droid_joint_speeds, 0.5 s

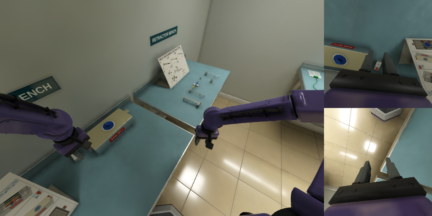R joints 136 41 22 121 -57 -55 74, 425 -247 952, 0 0 -100, 13 99 0, 44. L joints 162 -2 -12 130 20 -38 42, 384 307 1030, 1 0 -100, -80 61 0, 29. Torso joints 821. Base. Camera 130 -8 1539, 69 -6 -72, -9 -100 0

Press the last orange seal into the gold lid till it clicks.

[0.00, 0.00, 0.00, 0.00, 0.00, 0.00, 0.00, 0.53, 0.09, -0.04, 0.04, 0.08, 0.02, 0.00, 0.02, 0.69, 0.000, 0.000, 0.000, 0.000]
